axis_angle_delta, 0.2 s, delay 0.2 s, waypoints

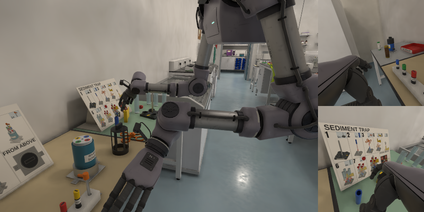R 506 -376 948, 36 19 -91, 36 -93 -6, 42, tips 15 5 124, 24 80 115, 5 43 74, -11 40 66, -27 37 60. L 325 315 931, 44 12 -89, -16 -96 -21, 96, tips 15 12 123, 26 -105 124, 5 -106 125, -16 -106 122, -40 -102 103. Base. Camera 204 681 1284, 7 -95 -29, -100 -7 0

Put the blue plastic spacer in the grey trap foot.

right position: 0.7 -0.2 -2.2; rotation: -0.05 -0.25 0.97 0.5; gripper: 2.6; thumb: 0.0 1.5 -1.0; index: -0.1 -0.9 -0.6; middle: 0.0 0.0 0.0; ring: 0.0 0.0 0.0; little: 0.0 0.0 0.0
left position: 0.0 0.0 0.0; rotation: -0.06 -1.00 0.00 0.4
